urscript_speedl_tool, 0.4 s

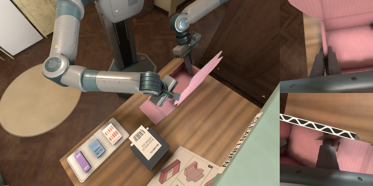R 143 609 274, 52 84 17, -56 48 -67, 0. L 248 601 427, 38 83 -41, -74 1 -67, 9. Base. Camera 633, -5 89 44, 100 6 0

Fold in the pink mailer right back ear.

speedl(in_tool([0.011, -0.007, 0.005, 0.00, 0.00, 0.00]), a=5) # right
rq_move(255) # right
speedl(in_tool([0.000, -0.001, 0.001, 0.00, 0.00, 0.00]), a=5) # left
rq_move(242) # left
set_base([0.000, 0.000, 0.000])
